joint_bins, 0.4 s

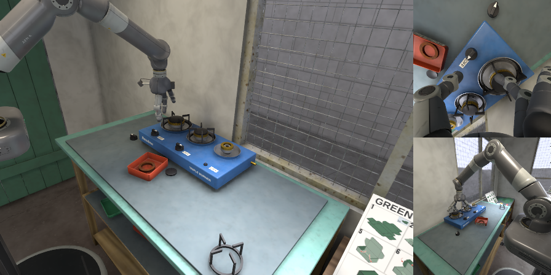R joints 5 41 11 84 -26 64 -57, 695 25 1053, 2 0 -100, 68 74 2, 70, tips 0 -55 176, 30 123 159, 0 38 178, -30 124 157. Torso joints 867. Base. Camera 193 -949 1515, 55 68 -48, 79 -61 5

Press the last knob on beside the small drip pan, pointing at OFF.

104 110 129 166 136 105 177 70 128 139 128 128 128 128 128 122 128 128 128 128 128 128 128 128
